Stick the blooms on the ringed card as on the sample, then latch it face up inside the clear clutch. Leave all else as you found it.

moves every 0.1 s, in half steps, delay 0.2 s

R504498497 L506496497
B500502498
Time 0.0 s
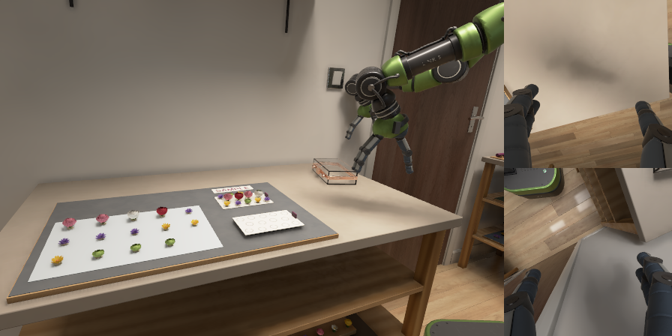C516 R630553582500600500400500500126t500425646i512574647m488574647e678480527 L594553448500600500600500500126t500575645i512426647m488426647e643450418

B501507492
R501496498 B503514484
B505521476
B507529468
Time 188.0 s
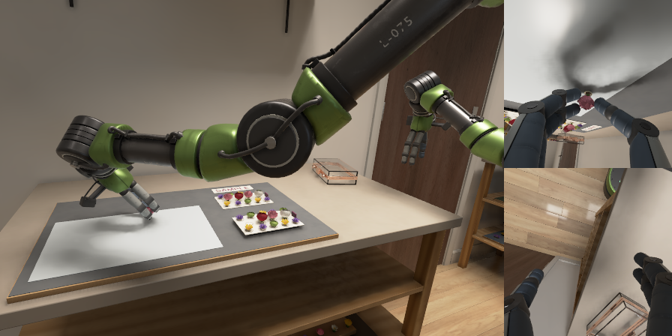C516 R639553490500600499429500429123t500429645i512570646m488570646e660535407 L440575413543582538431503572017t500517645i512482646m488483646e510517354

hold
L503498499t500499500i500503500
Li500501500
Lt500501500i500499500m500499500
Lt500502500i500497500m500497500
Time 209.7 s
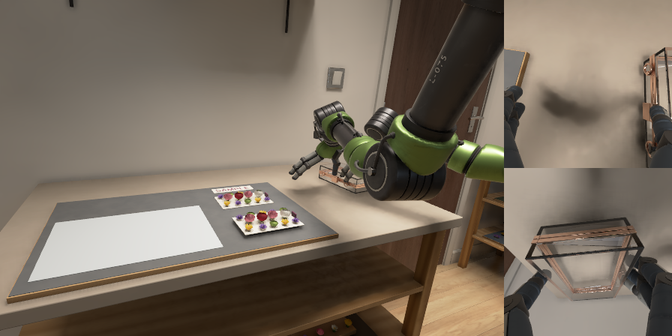C516 R595572494476585547411500453104t500439646i512560647m488560647e652536398 L555572487472589537588509547126t500589636i512411637m488411637e566534373

L497520494492500516500
L491524491491500513500
L486524488
L482524486t500497502
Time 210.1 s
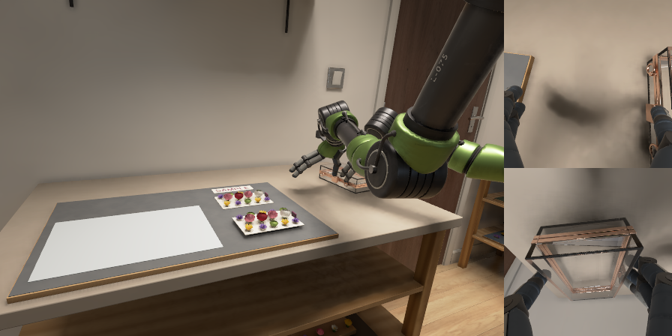C516 R595572494476585547411500454104t500438646i512559647m488559647e652536398 L555571487467587536587514546126t500591635i512411637m488411637e567533374

L482522483t500494504
L482518483t500493505
L483512482494500506500t500496503
L484498475499500502500
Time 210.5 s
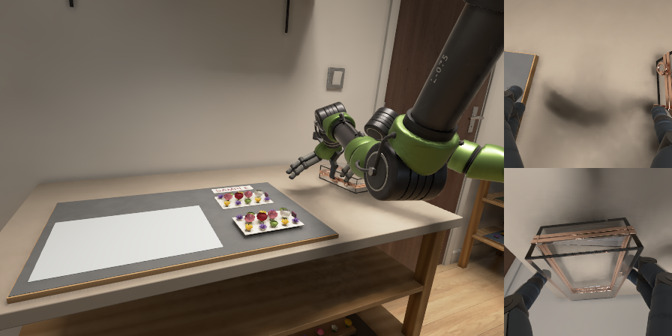C516 R595572494476585547411500454104t500438646i512559647m488559647e652536398 L552573485466587535587515546126t500590636i512411637m488411637e566534373

L488488459505500491500t500495504
Rt500510501i500489502m500488502 L496476448508500484500
L501476460508500486500t500498501
L503484477t500501499
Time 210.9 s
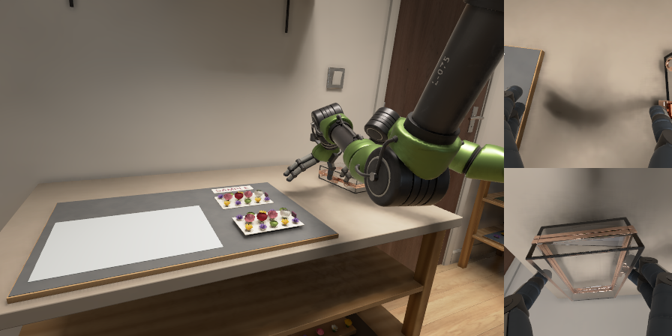C516 R595572494475585546412500453104t500439646i512560647m488560647e652536398 L550573481469588536588512547126t500588637i512411637m488411637e566535370

Lt500502498
Lt500502498
L501498498500500500500
hold
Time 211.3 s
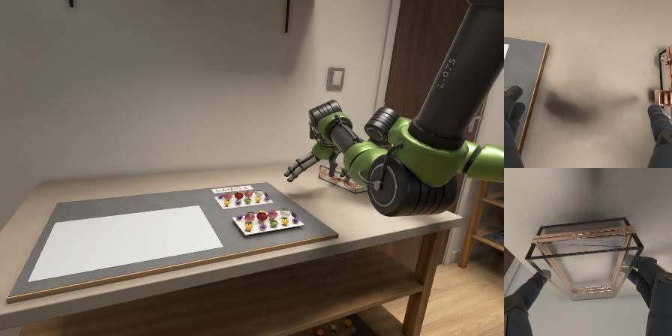C516 R595572494475585546412500453104t500439645i512559647m488560647e652536398 L550570477473588538588507547126t500588637i512411637m488411637e566537364

R501496498498500504500 L495488497503504504500
R504492500494500511500 L483472498502508513500
R506488501491500518500 L471456498505514521500
R508486502489500521500i500491501m500491501 L464444499506518528500
R510486503488500523500 L460442499505522532500
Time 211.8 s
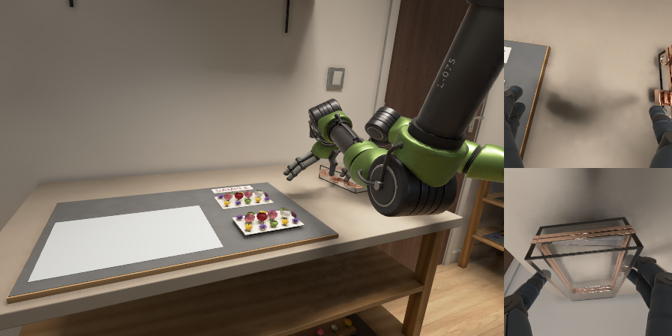C516 R595572494474585545412497453104t500438645i512559647m488559647e653536398 L549569477472588539589508545126t500589636i512411637m488411637e565537364

R510484503486500526500 L457440500506524535500
R512484504485500528500 L454444498506528540500
R513484505484500530500 L449450498505532546500
R515484506483500532500 L447458497504538552500
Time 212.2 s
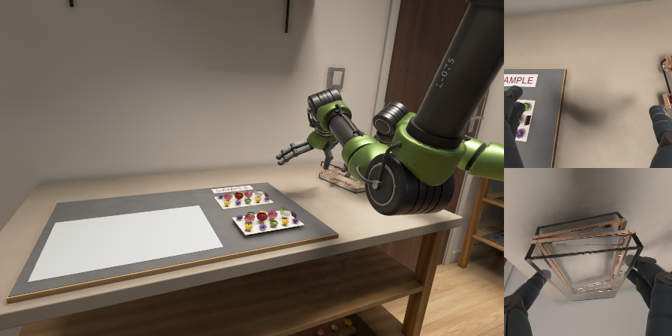C516 R596570495462584539413483454104t500438645i512559647m488559647e655536398 L542559478462580546591522535126t500589636i512411637m488411637e565537365

R517484507481500535500 L446462494502544556500
R520484506479500539500 L446462491501550562500
R521484507478500541500 L447462490496554566500
R522486510477500542500 L451466485494560571500
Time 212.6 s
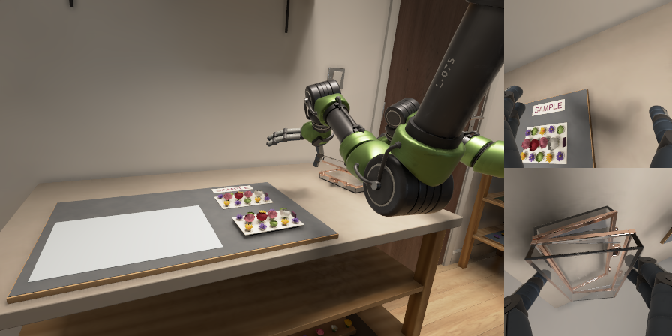C516 R598567496447579531418462457104t500438645i512559647m488559647e658537400 L533551478452567557587547517126t500589636i512411637m488411637e564537364

R524486510477500542500 L456470481488564573500
R524488510476500544500 L462478473483570575500
R526490511475500546500 L468486467476574575500
R526492511475500546500 L475494457468576573500
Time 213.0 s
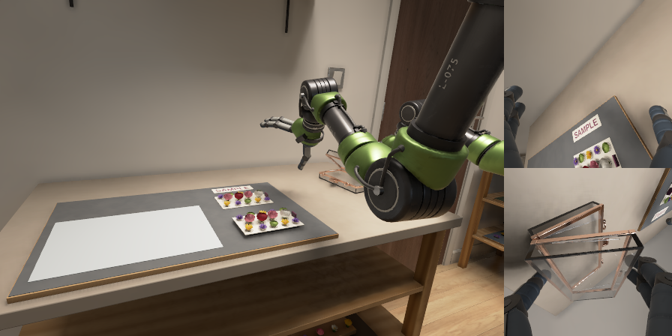C516 R601565497429567522430439463104t500439645i512559647m488559647e662537402 L524545476452549573562578489126t500589636i512411637m488411637e563538361

R527494512475500546500 L480500448461578572500
R526498511476500544500 L483506439457578568500
R526500511476500544500 L487514427451578562500
R524502510477500542500 L487520418447574556500
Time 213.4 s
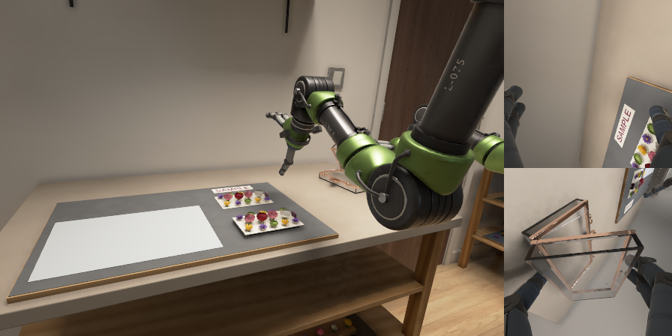C516 R605563499414549514449418473104t500439645i512559647m488559647e666536404 L520543470467543584513590458126t500589636i512411637m488411637e563539357

R524502510478500541500 L487526409444570549500
R522504510480500537500 L487534402441566543500
R520504509481500535500 L487538398440562536500
R519506508482500534500 L488538396441556530500
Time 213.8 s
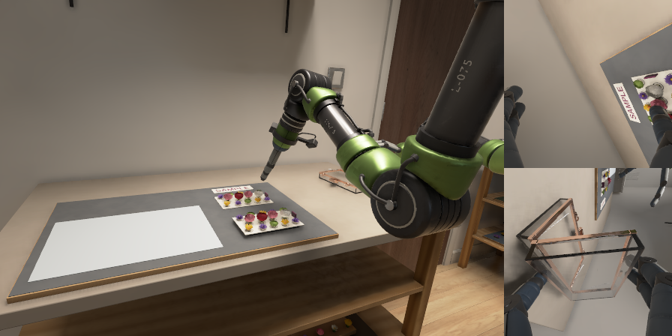C516 R608563501404527509472405485104t500439645i512560647m488560647e669535408 L517547457486559579461570441126t500589636i512411637m488411637e564540353

R517506507483500532500 L488538396444550524500
R515506506487500529500 L488536400447544519500
R513506505488500527500 L488532408451540515500
R512506504489500526500 L489528415456534510500
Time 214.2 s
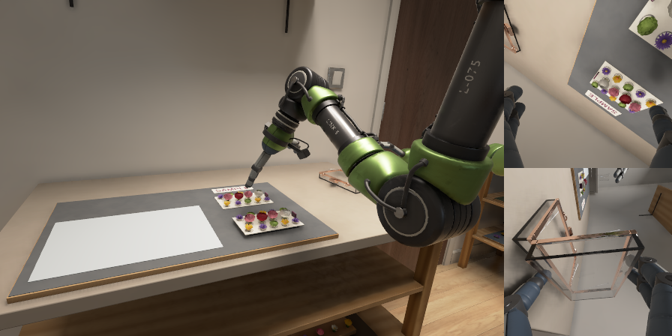C516 R611563503401508507491400496104t500439645i512560647m488560647e672534412 L515554440496581558429539441126t500589636i512411637m488411637e565540349

R512508504488500523500 L491524423461530509500
R510506503491500518500 L492524430465524506500
L494526435469522504500
L494530443471518503500
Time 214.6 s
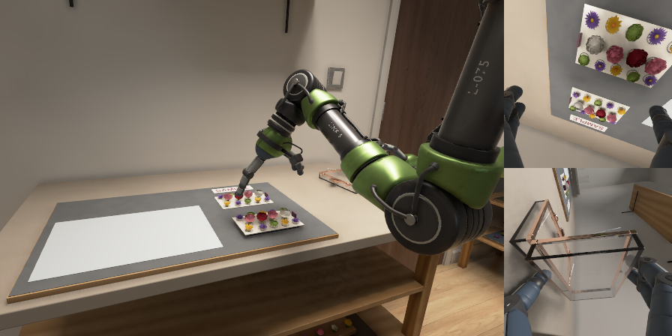C516 R614564504400494507507400504104t500439645i512560647m488560647e673532416 L513559425500594535415518450126t500589636i512411637m488411637e566541345

L494534447476516503500
L497530460481512501500
L498518474488508501500
hold
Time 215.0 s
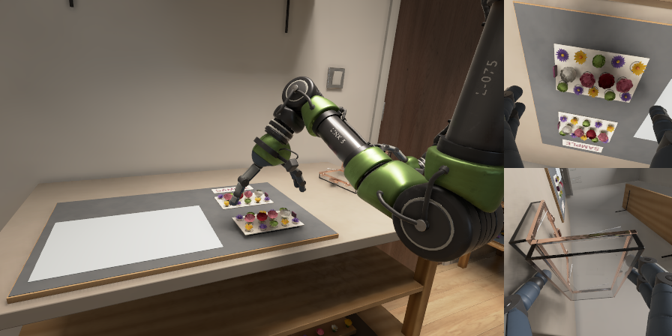C516 R614565504401489507511401506104t500439645i512560647m488560647e673531418 L512564414501598518409508458126t500589636i512411637m488411637e568541342

L500502496
hold
hold
L500514500491500495500
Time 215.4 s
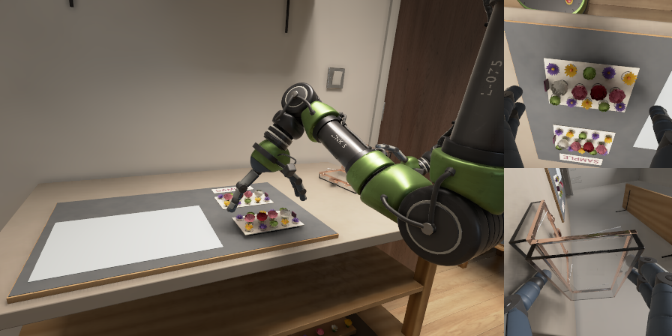C516 R614565504401489507511401506104t500439645i512560647m488560647e673531418 L512567411501599513408506461126t500589636i512411637m488411637e568541341

L502530501481500492500
L502540501481500492500
L502540501487500495500
L501536498
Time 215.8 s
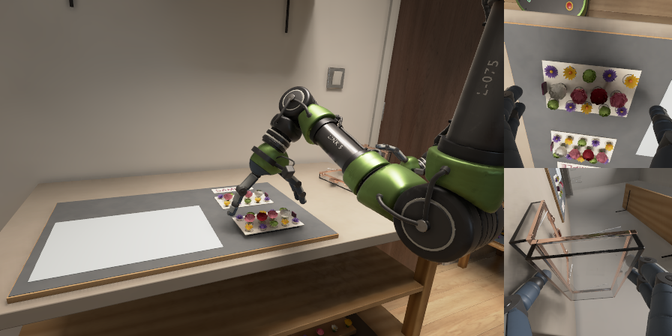C516 R614565504401489507511401506104t500439645i512560647m488560647e673531418 L512570411504600507408506461126t500589636i512411637m488411637e567541342

L501532498
L501522498498500499500
hold
L500502500500500500500
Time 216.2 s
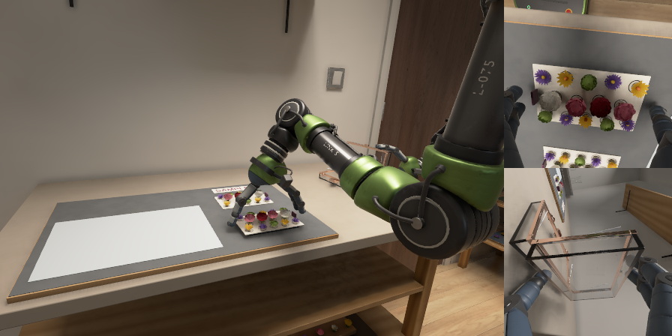C516 R614565504401489507511401506104t500439645i512560647m488560647e673531418 L512576411505600503408506461126t500589636i512411637m488411637e567541344

hold
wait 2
Lt500493505i500507505m500509506
Lt500490507i500511507m500512508
Lt500490507i500511507
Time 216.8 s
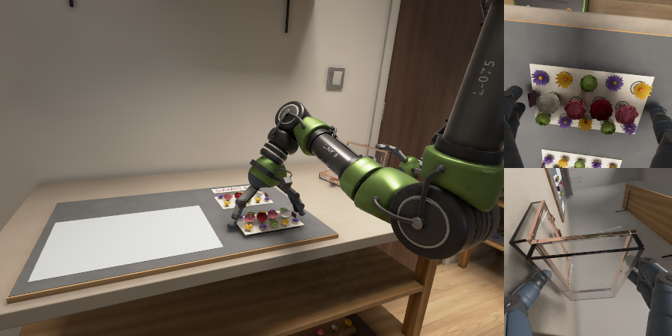C516 R614565504401489507511401506104t500439645i512560647m488560647e673531418 L512577411505600503408506461126t500589636i512411637m488411638e567541344

Lt500496503i500504503
Lt500499500i500499499m500503501
Lt500497501i500500499m500504501
hold
L501498498t500495503i500503502m500506503
L501494498
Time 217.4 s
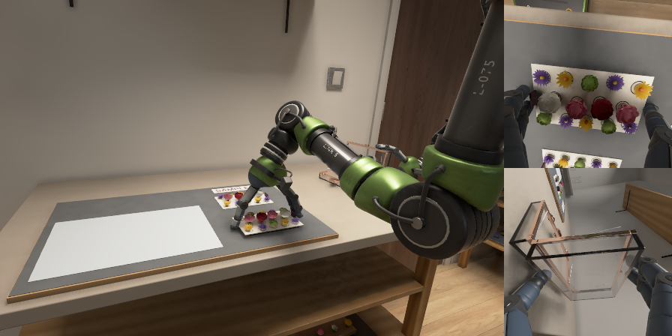C516 R614565504401489507511401506104t500439645i512560647m488560647e673531418 L512577411505600503408506461126t500582641i512418641m488419643e567541344

L501488498
L507472508
L519450524
L536442547500508500500
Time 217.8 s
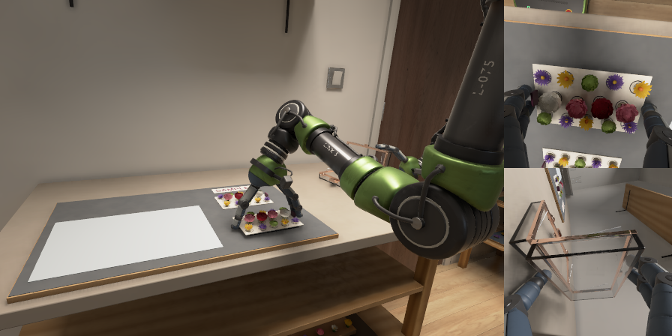C516 R614565504401489507511401506104t500439645i512560647m488560647e673531418 L512576411505600503408506461126t500581642i512420643m488421644e567541344

L552450569500524500500
L565468587499540497500t500495502i500503501m500506502
L574484599499550497500t500496501i500503501m500503501
L576494600499554497500t500499500i500502501m500499499
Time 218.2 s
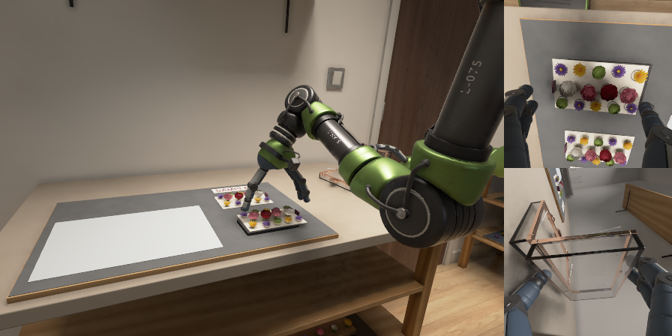C516 R614565504401489507511401506104t500439645i512560647m488560647e673531418 L518568420505600502406506468126t500578644i512421643m488424646e565540349

L557498571501540498500t500501500i500501501m500497499
L530498537
hold
hold
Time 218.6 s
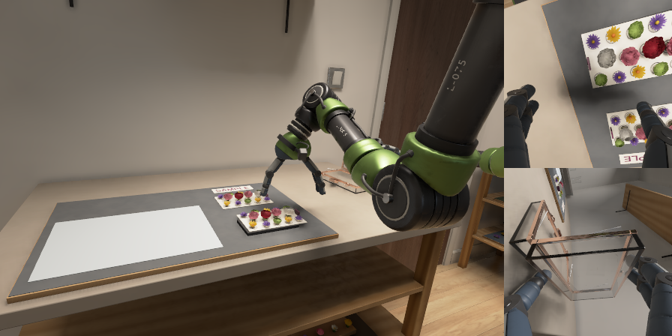C516 R614565504401489507511401506104t500439645i512560647m488560647e673531418 L530567434506600499400506494126t500577644i512423644m488424645e565539357

R499498497500500500500 L484494478500500500500t500503498i500498499m500498499
L468490458t500511493i500490494m500490493
L455488440500498500500t500513491i500487491m500487491
L451490435504492502500i500489493
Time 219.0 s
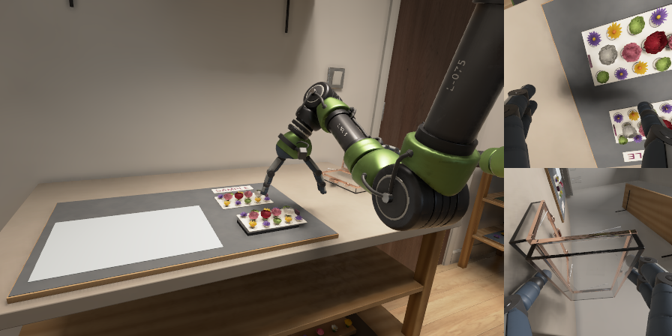C516 R614565504401489507511401507104t500439645i512560647m488560647e673531418 L529566434507600500400507496126t500579643i512422644m488423645e565539357

L456496438506482501500
L462502448510472503500
L468508454512466504500i500499499
L471510457513464505500
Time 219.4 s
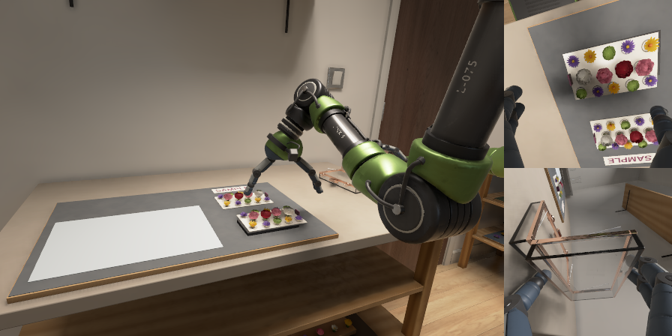C516 R614565504401489507511401507104t500439645i512560647m488560647e673531418 L521565424506600502401507490126t500590635i512411637m488411636e565540351

L472510460513464505500
L476508464512468504500
L484506475508478502500
L491504486
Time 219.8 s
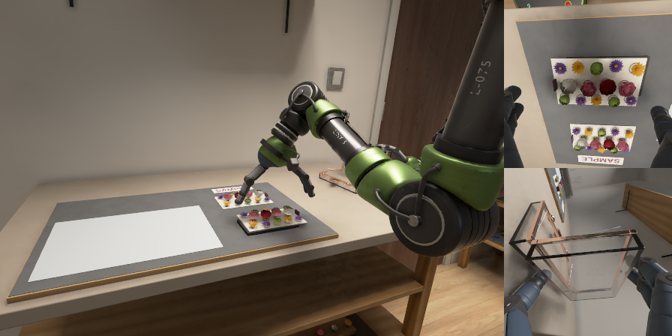C516 R614565504401489507511401507104t500439645i512560647m488560647e673531418 L516566417503599511405506470126t500591635i512410636m488410636e567541344

hold
hold
hold
L496518498487500495500i500501500
L495538497477498492500t500498501i500503501m500502501
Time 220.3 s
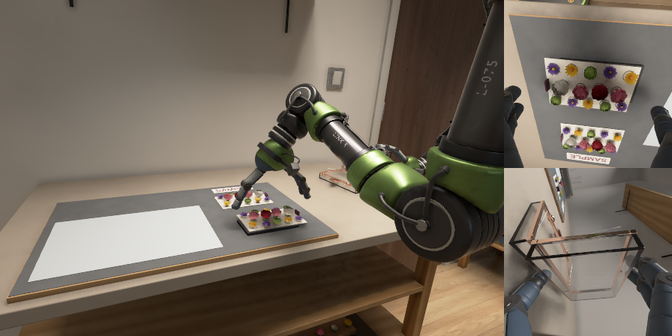C516 R614565504401489507511401507104t500439645i512560647m488560647e673531418 L514567415501599514407506463126t500591635i512410636m488410636e568541342

L493550496477498492500t500501500i500501500m500499500
L493548496t500498501i500501501m500501501
L490534493m500501501
L485522490t500497501i500501501m500502501
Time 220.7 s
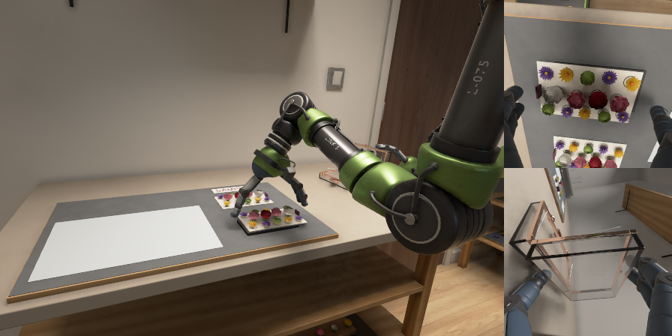C516 R614565504401489507511401507104t500439645i512560647m488560647e673531418 L514573415505600503408506462126t500590635i512412637m488410636e566541346

L487510491t500501499i500498499m500501500
Lt500499501i500501500m500502501
hold
hold
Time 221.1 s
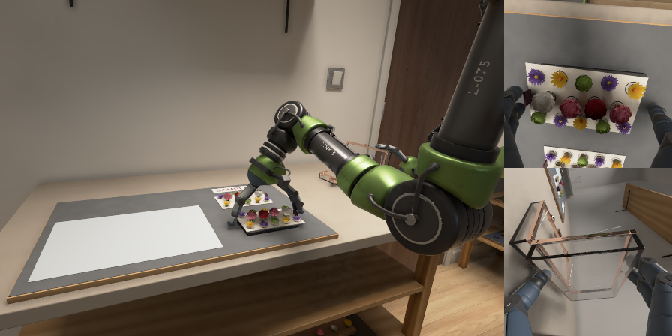C516 R614565504401489507511401507104t500439645i512560647m488560647e673531418 L511577414505600502408506462126t500589636i512411637m488412637e566541346

hold
Lm500501501
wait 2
Li500500501m500501501
hold
Lt500499501
Li500501501m500502501
Lt500498501i500502501
Lt500498501m500503501
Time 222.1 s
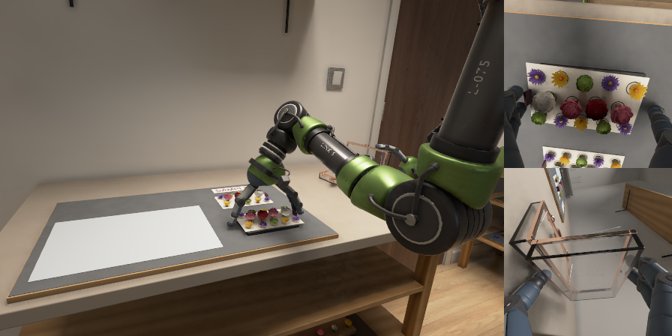C516 R614565504401489507511401507104t500439645i512560647m488560647e673531418 L511577414505600502408506462126t500587638i512412638m488413638e566541346

Li500502501m500503501
Lm500502501
Lm500501501
hold
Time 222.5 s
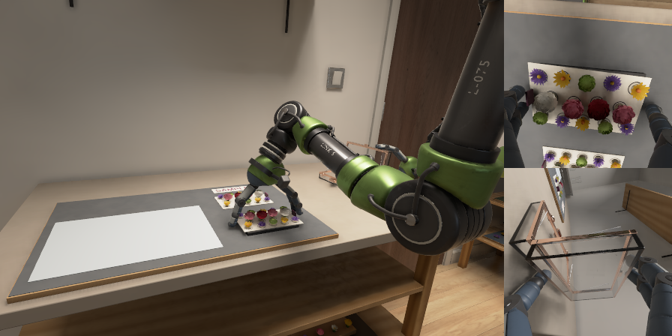C516 R614565504401489507511401507104t500439645i512560647m488560647e673531418 L511577414505600502408506462126t500585639i512414639m488415639e566541346

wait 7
L501496498
L501492498
L501488498
L507474508
L519452524t500501500i500501501m500501501
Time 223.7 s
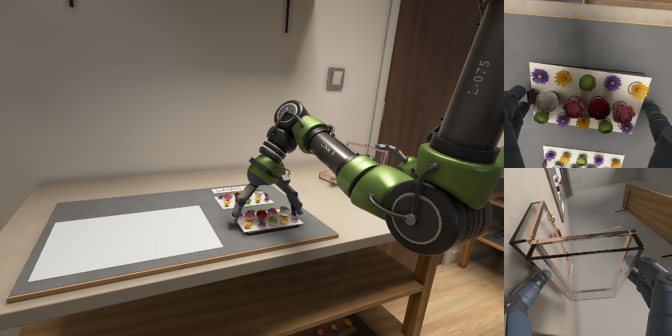C516 R614565504401489507511401507104t500439645i512560647m488560647e673531418 L511577414505600502408506462126t500585639i512414639m488416640e566541346

L536444547500508500500t500492505i500509506m500503502
L553450567500524500500
L567468583498540499500t500497502i500503502m500503502
L574482594499550497500t500498501i500504502m500503502
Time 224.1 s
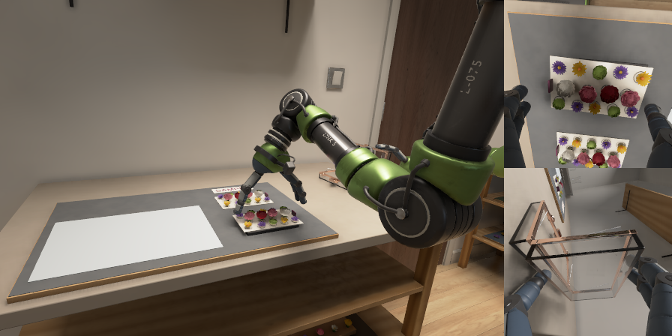C516 R614565504401489507511401507104t500439645i512560647m488560647e673531418 L515570418505600502407505464126t500582641i512418641m488417641e565540349

L580494600499556497500t500499501m500503502
L581498602501558498500i500503502m500503503
L583500603501560498500m500503502
L581500602502560496500m500502501
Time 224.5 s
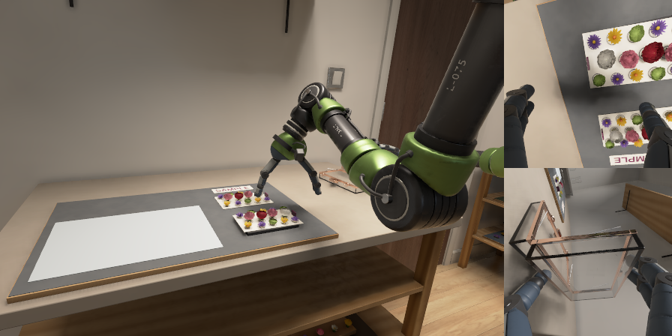C516 R614565504401489507511401507104t500439645i512560647m488560647e673531418 L528567434506600499400506492126t500579643i512422644m488420643e565539357

L581500602502558496500m500502501
L581498602502558496500t500498501i500502501m500504502
L581498602501558498500t500497501m500504502
L581498602501558498500t500500501i500499500m500501500
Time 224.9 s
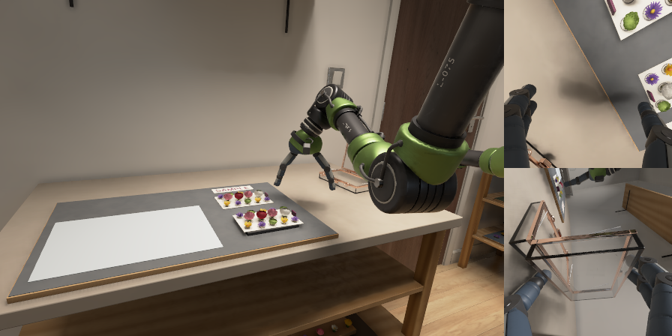C516 R614565504401489507511401507104t500439645i512560647m488560647e673531418 L542567452506600497404507526126t500578644i512424645m488423645e566537366

L581498602501558498500t500501500i500499500
L581498602502558496500m500498499
L581500602501560498500
L581500602501560498500
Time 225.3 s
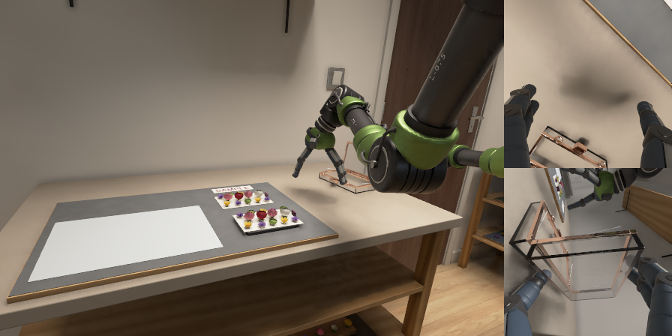C516 R614565504401489507511401507104t500439645i512560647m488560647e673531418 L556567470506600494418508557126t500578645i512423645m488425646e569532377

L582500601501556498500
L585500595502550496500
L591500585500536496500
L595502573499522497500
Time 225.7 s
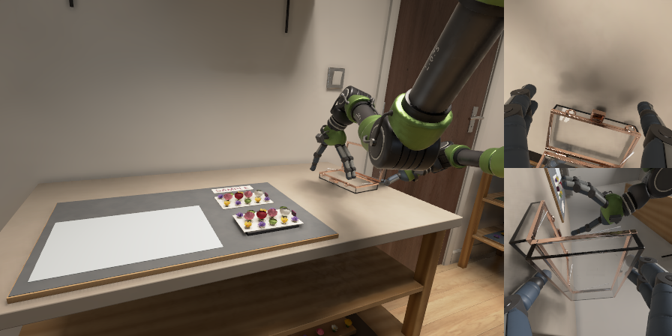C516 R614565504401489507511401507104t500439645i512560647m488560647e673531418 L570567487504600492443509581126t500578644i512423646m488424645e573525390

L590506557
L575510542499502497500
L550520529497500496500
L526532519494500494500
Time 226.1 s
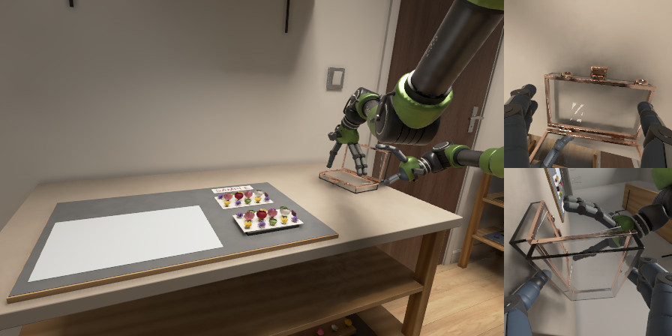C516 R614565504401489507511401507104t500439645i512560647m488560647e673531417 L586568499504599490454511588126t500578644i512423646m488424645e579514402

L510538512492500494500
L500538509
L495528504496498498500
L496516500498498499500
